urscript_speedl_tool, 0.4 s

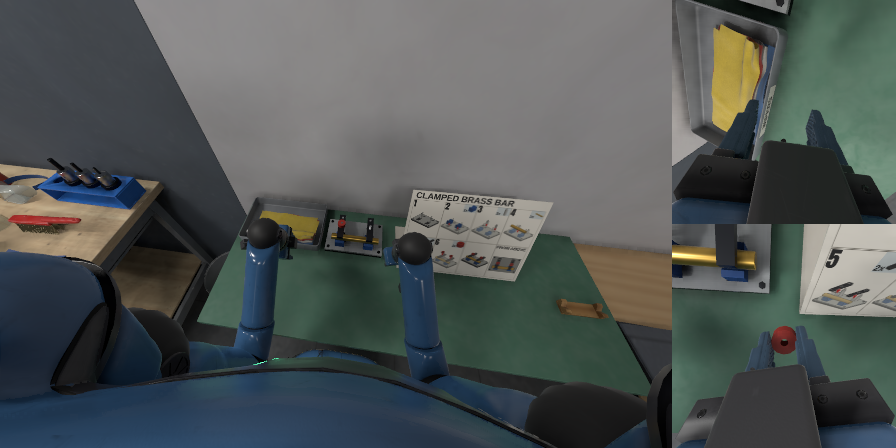R 191 653 328, 6 93 35, 99 -10 8, 28. L -154 648 370, 6 93 37, -6 37 -93, 58. Base. Head 9 54. Camera 1621, 0 81 58, 100 0 0

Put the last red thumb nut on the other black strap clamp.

speedl(in_tool([0.000, 0.000, 0.000, 0.00, 0.00, 0.00]), a=5) # right
rq_move(255) # right
speedl(in_tool([0.000, 0.000, 0.000, 0.00, 0.00, 0.00]), a=5) # left
rq_move(97) # left
set_base([-0.003, 0.077, 0.001])
set_head([0.00, 0.00])
